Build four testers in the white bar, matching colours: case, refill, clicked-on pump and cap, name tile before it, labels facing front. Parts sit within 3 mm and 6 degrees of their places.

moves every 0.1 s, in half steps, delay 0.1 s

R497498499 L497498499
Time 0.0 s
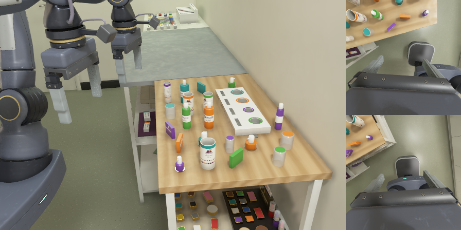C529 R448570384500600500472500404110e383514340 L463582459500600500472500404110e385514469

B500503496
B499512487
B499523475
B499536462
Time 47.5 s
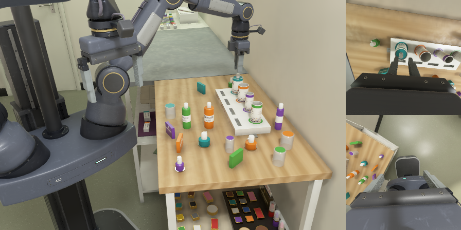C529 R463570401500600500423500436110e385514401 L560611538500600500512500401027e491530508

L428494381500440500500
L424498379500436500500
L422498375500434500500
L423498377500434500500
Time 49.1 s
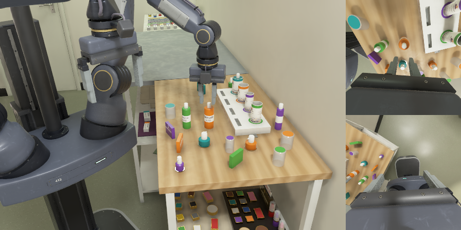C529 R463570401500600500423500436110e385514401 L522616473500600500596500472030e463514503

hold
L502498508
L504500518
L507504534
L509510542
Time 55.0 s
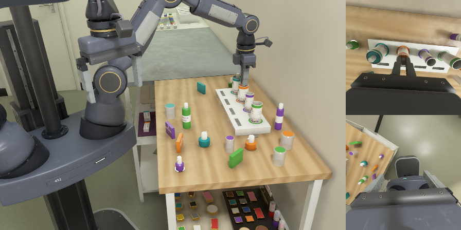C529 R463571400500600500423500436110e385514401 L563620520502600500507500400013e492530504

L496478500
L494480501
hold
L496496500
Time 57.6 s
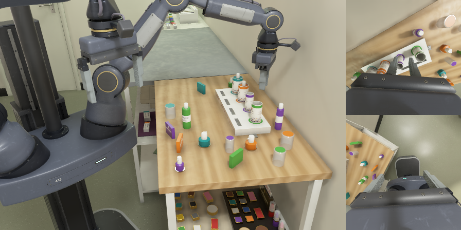C529 R463571400500600500423500436110e385514401 L575612488499600500449500414030e499534496

L509508467500518500500
L500514491
L498520496
L498512501499500498500
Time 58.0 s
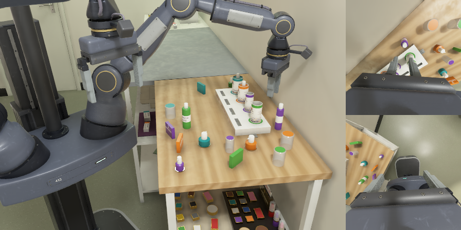C529 R463570401500600500423500436110e384514401 L578615479499600500435500424030e503538492

L496504502
hold
hold
hold
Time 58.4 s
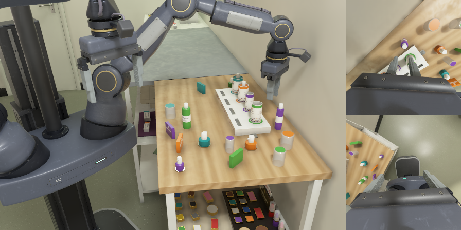C529 R463570401500600500423500436110e384514401 L578616479500600500435500424030e503537492

L505496496
L512498488
L520504477
L529512471
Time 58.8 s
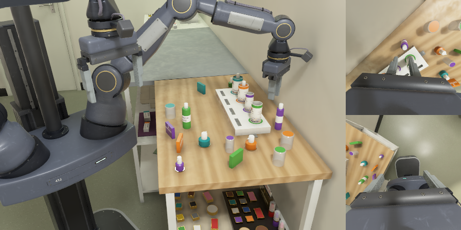C529 R463570401500600500423500436110e384514401 L579616478500600500435500424030e504539492

L522522477
L510530489500500500470
L503526497
L498516501
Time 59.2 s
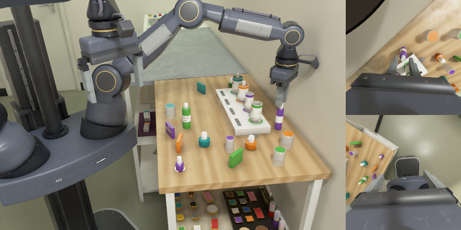C529 R463571400500600500423500436110e384514401 L584621473500600500435500424030e509544488

hold
hold
L497498499
hold
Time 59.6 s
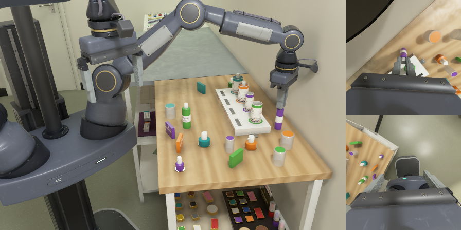C529 R463570401500600500423500436110e384514401 L585623473500600500435500424013e510545488

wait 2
L496486502499498498500e499498507
L494470505499494498500e493492510
L482434519500474500500
L469402534500450500500
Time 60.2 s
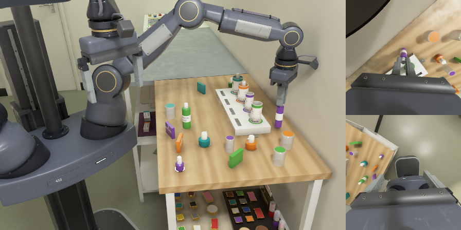C529 R463571401500600500423500436110e384514401 L584619474500600500438500422013e509544489

L456384553500426500500
L446394565500410500500
L444424570501402502500
L446458569501402502500
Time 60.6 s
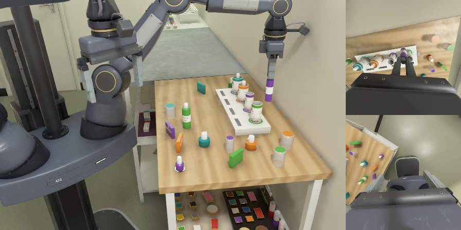C529 R463570401500600500423500436110e384514401 L574596487501600500497500400013e495530494

L447482566501406502500
L454494557500420500500
L469498538500446500500
L484500518500474500500
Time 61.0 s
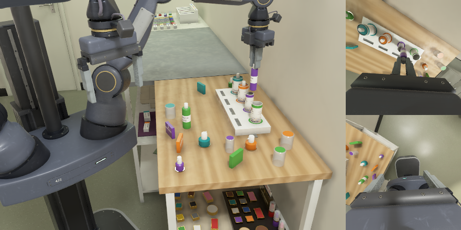C529 R463570401500600500423500436110e385514401 L565594498500600500549500413013e488525497

L494506505500490500500
L496510502
L496508502
L496502500
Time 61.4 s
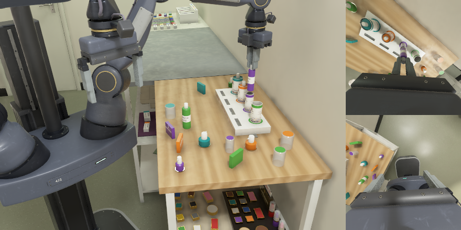C529 R463571400500600500423500436110e385514401 L564596499500600500556500417013e487524497

hold
hold
hold
L497502499
L497506499
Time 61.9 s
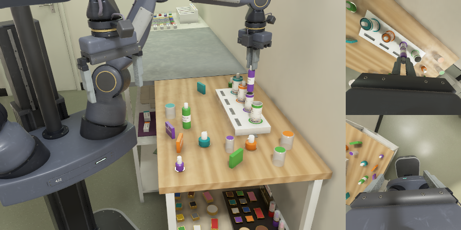C529 R463570401500600500423500436110e385514401 L564597499500600500556500417013e487524497

L497510499
L496512502
L496514502
L496518500
